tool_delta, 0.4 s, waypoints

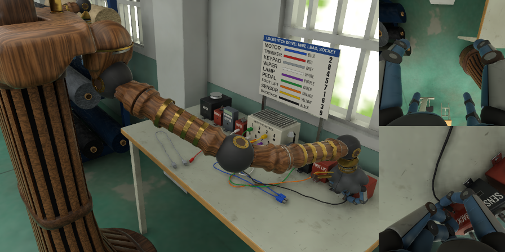R 590 815 968, 29 94 19, 78 -35 53, 0, tips 0 33 124, 9 -2 163, -1 -29 69, -9 -1 163. L -581 477 1859, 0 100 0, 99 0 -14, 195, tips 0 110 179, 110 0 179, 0 -110 179, -110 0 179. Base. Camera 1640, -1 45 89, 100 2 0

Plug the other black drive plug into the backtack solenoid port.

R500507502500500500500t500501499i486501489m501503491r513500490 L500500500500500500500 B500500500
